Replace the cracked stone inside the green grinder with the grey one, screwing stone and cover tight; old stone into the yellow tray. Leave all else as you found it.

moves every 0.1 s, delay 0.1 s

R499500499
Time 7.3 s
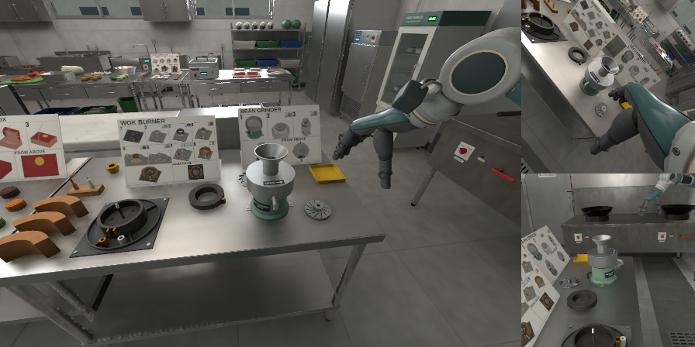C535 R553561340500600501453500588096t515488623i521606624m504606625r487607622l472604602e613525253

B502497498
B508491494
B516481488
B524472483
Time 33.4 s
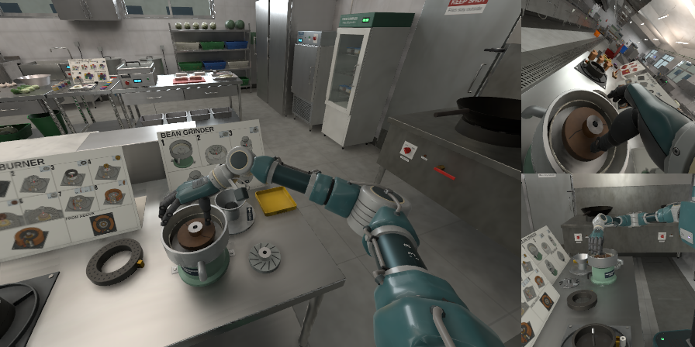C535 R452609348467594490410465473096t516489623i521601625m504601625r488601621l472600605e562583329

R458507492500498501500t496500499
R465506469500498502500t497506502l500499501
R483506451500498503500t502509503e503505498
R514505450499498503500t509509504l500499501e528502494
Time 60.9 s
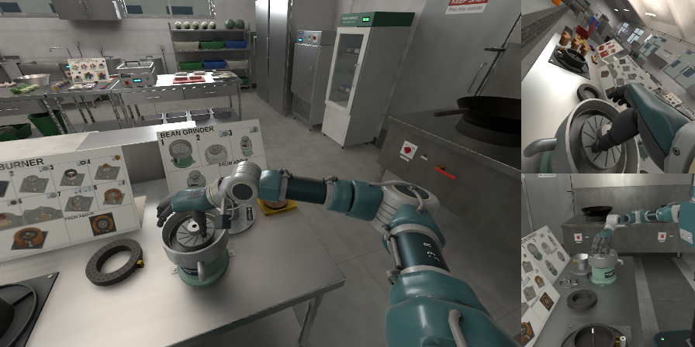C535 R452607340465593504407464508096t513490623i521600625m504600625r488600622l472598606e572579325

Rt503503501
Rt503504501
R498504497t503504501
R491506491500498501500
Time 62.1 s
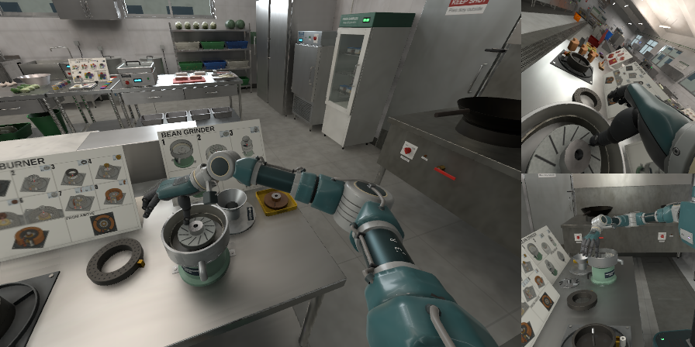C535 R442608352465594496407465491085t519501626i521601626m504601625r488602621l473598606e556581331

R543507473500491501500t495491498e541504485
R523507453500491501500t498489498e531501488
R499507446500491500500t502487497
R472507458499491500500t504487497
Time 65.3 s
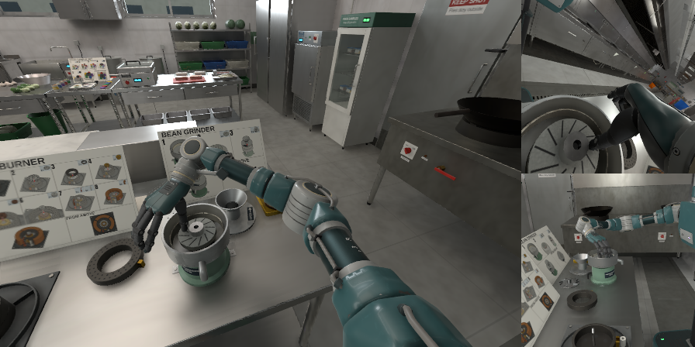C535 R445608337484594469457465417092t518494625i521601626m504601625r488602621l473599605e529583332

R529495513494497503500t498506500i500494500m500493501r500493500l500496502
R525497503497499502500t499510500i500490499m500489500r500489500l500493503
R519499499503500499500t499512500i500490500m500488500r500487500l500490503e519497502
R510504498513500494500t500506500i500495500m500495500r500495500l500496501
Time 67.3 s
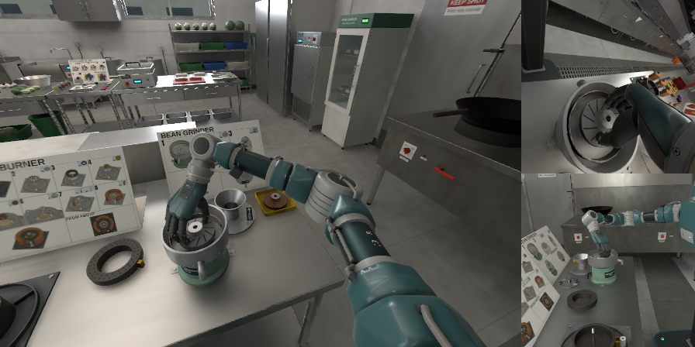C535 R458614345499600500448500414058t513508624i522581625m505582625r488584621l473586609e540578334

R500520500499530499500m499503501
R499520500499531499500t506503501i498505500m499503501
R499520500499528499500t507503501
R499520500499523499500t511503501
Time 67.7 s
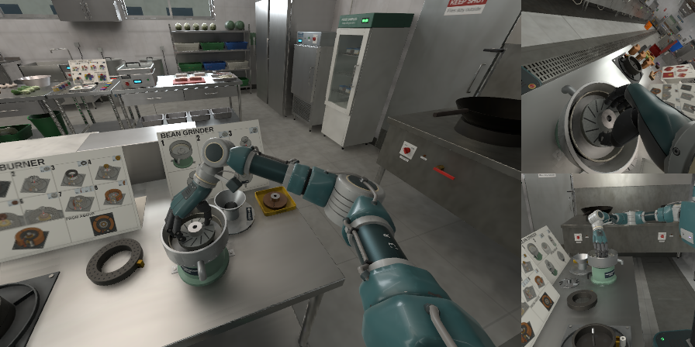C535 R458613345499600500416499446058t506509624i523581625m505584625r488584621l473586609e550579333

R500520499499515498500t515503502i497505500e515504496
Rt519503502m498502501e507503498
Rt521503502i497505500
Rt523504501m498502501
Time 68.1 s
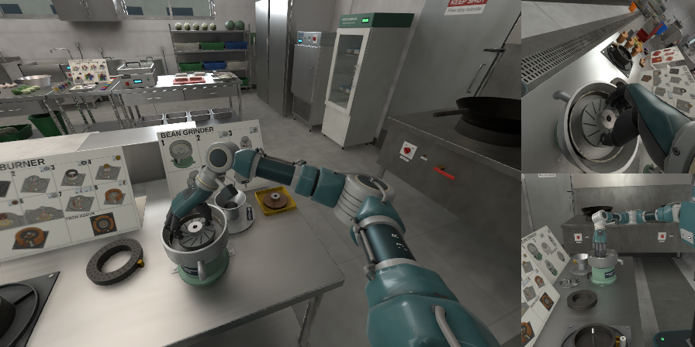C535 R458613345499600501409499459059t504510623i522583625m505584625r488584621l473586609e555578332

R501518499t525500501i497509500m498506501r500503500l500504500
R501511498498499499500t526497501i498512500m497509501r500506500l500506499
R501503498498495499500t527495500i498512500m497510501
R501494496t524495500i500504500l500501500
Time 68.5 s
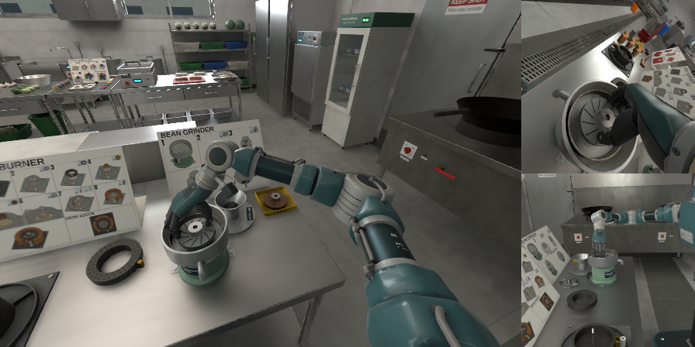C535 R458613345499600501410500457067t515509625i519593625m503587625r488589621l473591608e555577332

R501483496t513496498i502496500m500508500
R501467498t493498500i502494500m501501500l499500500
R503459503498504499500t483493500i501502500m502502499r500506500l500505498
R510465516493513497500t485491501i501507500m502504500r500509500l500508497e504481501
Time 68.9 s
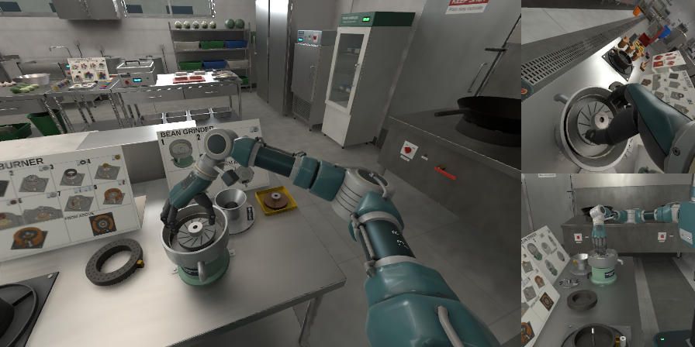C535 R459604344500600499410500455074t529503624i521591625m503594626r488591621l472590609e554575332

R519479529487524495500t490493500
R528494542481534495500i500503500
R534504550477539497500
R537510553475542501500
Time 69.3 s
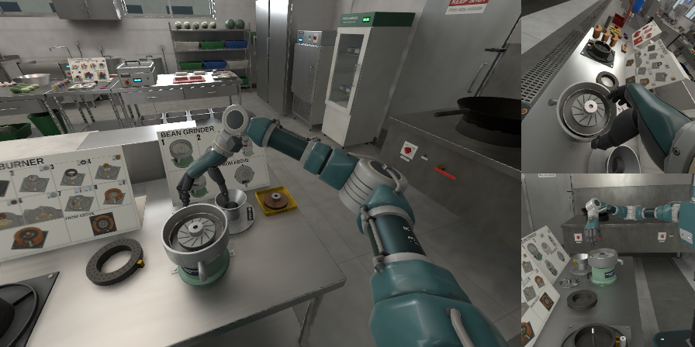C535 R468596357501597477400500493088t516496624i521598625m504598626r488599621l473597606e558569332

R538511552476543505500e526509491
R539511551477542509500e528508489
R540511549479542512500
R540513548481542515500
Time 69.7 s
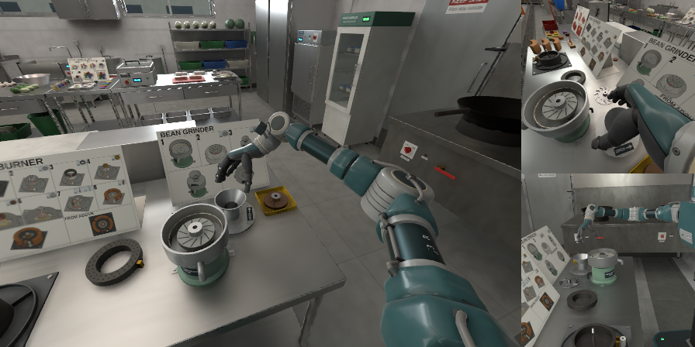C535 R481600376475584453411499546088t516495624i521598625m504599626r488599621l473597606e568573328

R538517545483540518500
R529532535485533520500
R518547522488524520500
R505557509491513517500
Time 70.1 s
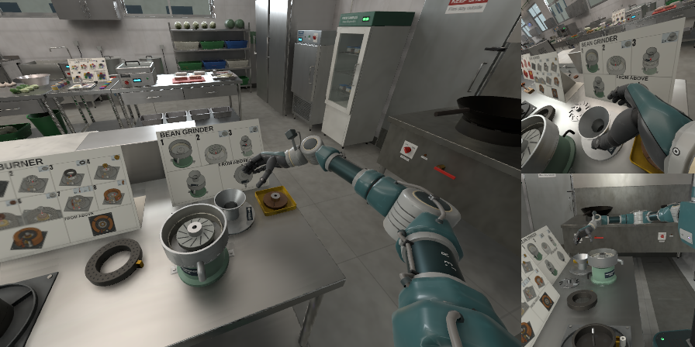C535 R496610397426556462454500589088t516495624i521598625m504599626r488599621l473597606e579581321

R495557500494505514500
R485546492497501509500
R480532489498500505500e481530495
R479517488e486521496
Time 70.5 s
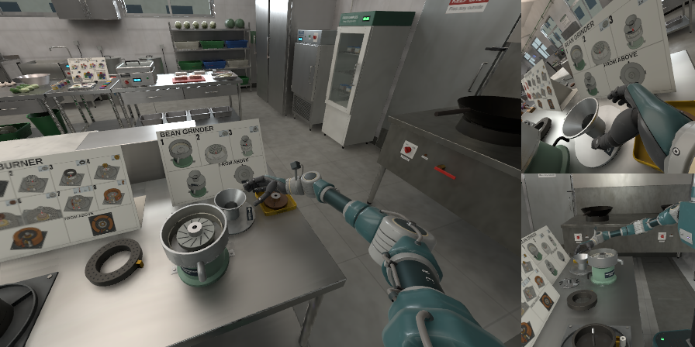C535 R494629398415539464461500592088t516495624i521598625m504599626r488599621l473597606e574597317

R481511489
R488504494
hold
hold
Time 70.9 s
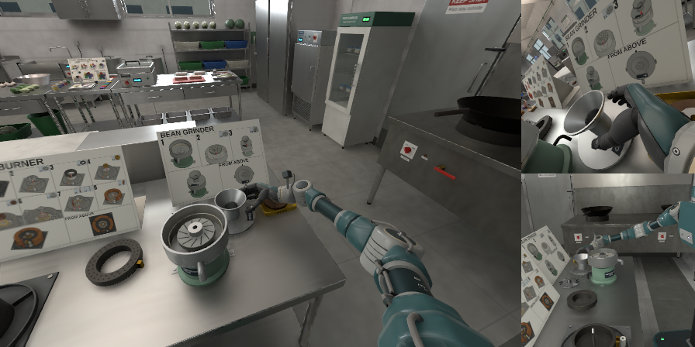C535 R487635395415537463461500592088t516495624i521598625m504599626r488599621l473597606e571603316

hold
hold
Re495506498
Re492512496
Re491515495
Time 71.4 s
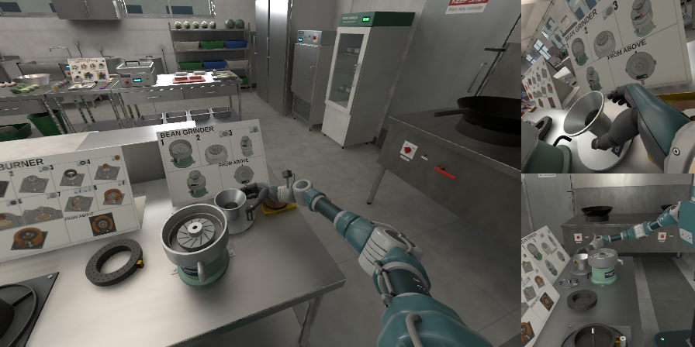C535 R487635395415538464461500592088t516495624i521598625m504599626r488599621l473597606e570604316

R499499498e490515495
Re489515495
Re487515496
R500499499e486514496
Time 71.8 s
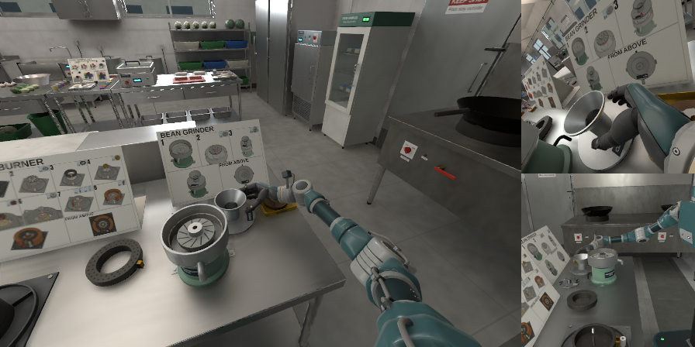C535 R486635395415538463461500592088t516495624i521598625m504599626r488599621l473597606e567610313

Re489510497
hold
hold
R494502496t499502500i500499500m500499500r500498500l500499501
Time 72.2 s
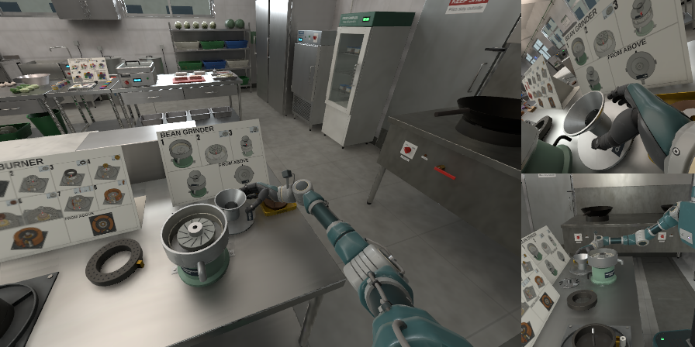C535 R487635395415538463461501592088t516495624i521598625m504599626r488599621l473597606e564614312

R488505493t499505500i500495500m500496500r500494500l500496502
R483508491t500505500i500495500
R481508490t500504500i500496500m500495500r500496500l500498501
R483506491t500504500m500499500
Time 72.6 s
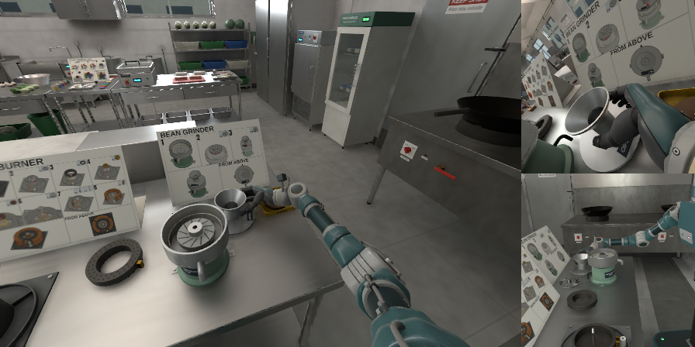C535 R481638392415538463461501592079t515500624i521593625m504595626r488594621l473594608e562616311

R487504493t500512501i500494501m500497500r500495500l500497501
R492503495t501523499i500488500m500494499r500495500l499496502
R495502496t502534495i500481499m500490499r500495500l498495502
Rt502532493i500481498m500488499r500494500l498493501
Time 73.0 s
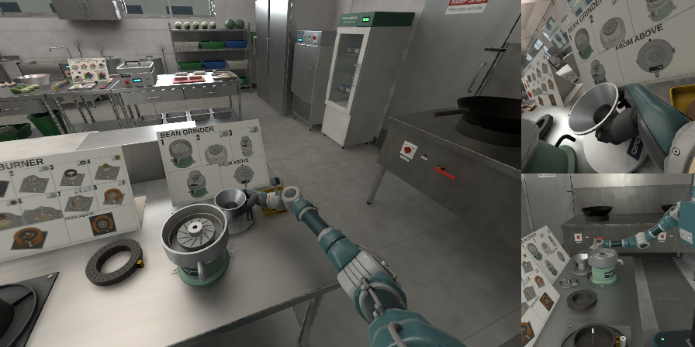C535 R477639391415538464461500592056t515515625i521583626m504589625r488589621l475592608e561618310

R498501498t502532491i500480497m500486499r499493500l497491501
Rt502532491i500477496m500488499r499490500l497488501
Rt503533490i499476496r500492500
Rl496495500
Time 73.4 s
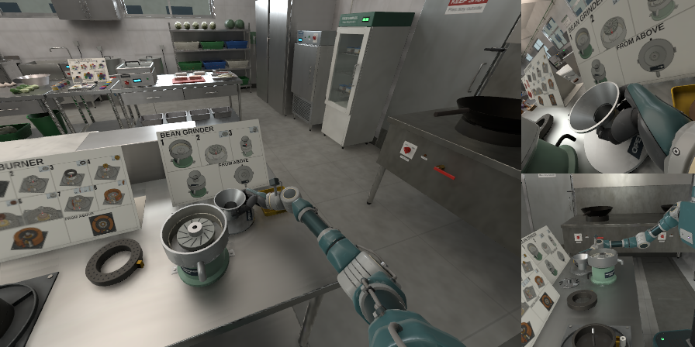C535 R476639391415538464461500592049t515518624i521582625m504582625r487581621l476585609e560618310

Rt503534489l496498500
R499499498t503535489i500478496
R499493498
R499484498
R500470500500500501500
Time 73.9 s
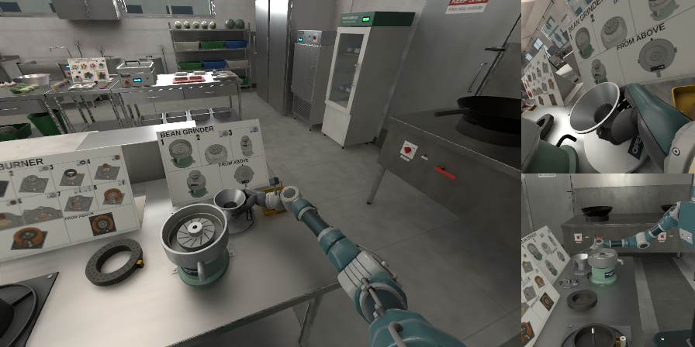C535 R476638390415538464461501592049t515518624i520582625m504582625r487579622l475581609e561618310

R502458502
R503448504e510479512
R502441505e510475515
R502439505e507474515
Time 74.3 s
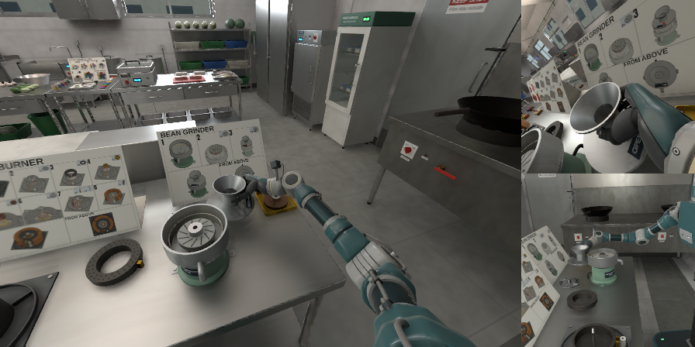C535 R477620392415537464461500592049t515518624i520582625m504582625r487579622l474581609e565613312

R501441503500498500500
R498444495500492500500
R492451484500485500500
R484469469500474500500
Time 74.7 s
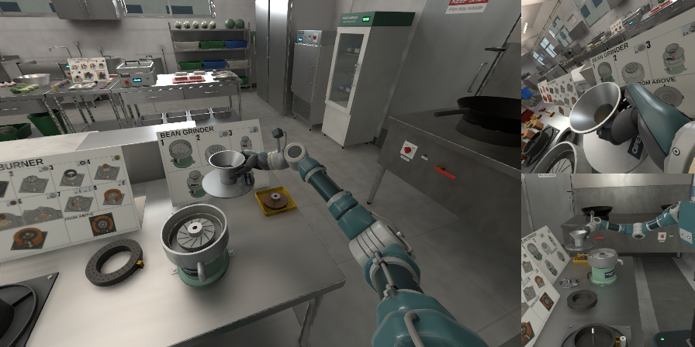C535 R477597391418537457454501589049t515518624i520582625m504582625r487579622l474581609e566602319

R477487456500465501500
R474498449500461501500l499500500
R473500447500461501500
R473500446501460500500
